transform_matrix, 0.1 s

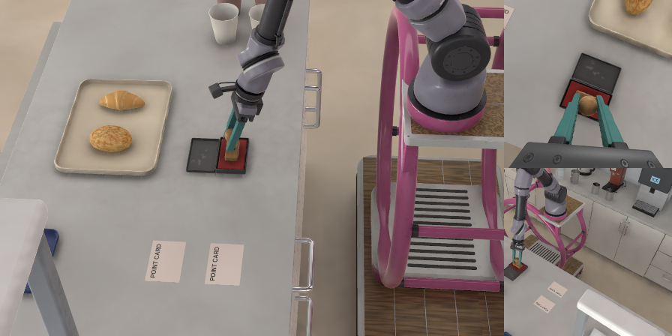R 289 -600 60, 10 -32 -94, -96 -28 0, 30. Camera 1691 -384 1484, -68 -8 -73, -8 100 -3
matrix: 0.266 -0.959 0.097 0.289 -0.903 -0.283 -0.323 -0.600 0.337 -0.001 -0.941 0.060; gripper: 0.030

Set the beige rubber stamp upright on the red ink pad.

matrix: 0.266 -0.959 0.096 0.290 -0.903 -0.283 -0.322 -0.600 0.336 -0.001 -0.942 0.058; gripper: 0.070
